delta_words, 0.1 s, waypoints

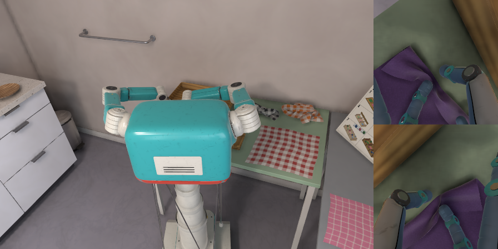R -36 1078 1408, 16 93 34, -28 37 -89, 17, tips 0 -15 123, 90 0 114, 0 15 123, -96 0 108. L -196 1078 1476, 16 93 34, 21 -37 91, 17, tips 0 16 123, 96 0 108, 0 -15 123, -93 0 111. Base. Camera 1095, -6 62 78, 100 9 0

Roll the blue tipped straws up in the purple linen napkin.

R right 2 down 1 away 6 tipaway 0 open 1t500499500i504500497m500501501r500500500 L right 3 down 1 away 7 tipaway 0 open 1t500500500i500500500m500499500r497500497 B500500500
